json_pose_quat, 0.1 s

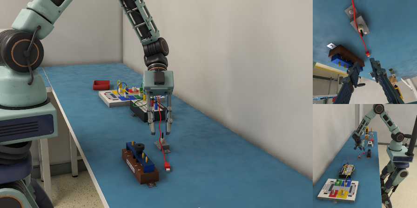R 395 -149 98, -26 -61 -74, 92 -39 0, 32. Base. Camera -88 -997 479, 46 84 -30, 88 -48 2
{"arm": {"position": [0.395, -0.149, 0.098], "rotation": [0.197, 0.779, 0.515, -0.299], "gripper": 0.032}, "base": [0.000, 0.000, 0.000]}

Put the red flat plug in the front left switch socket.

{"arm": {"position": [0.393, -0.158, 0.095]}}
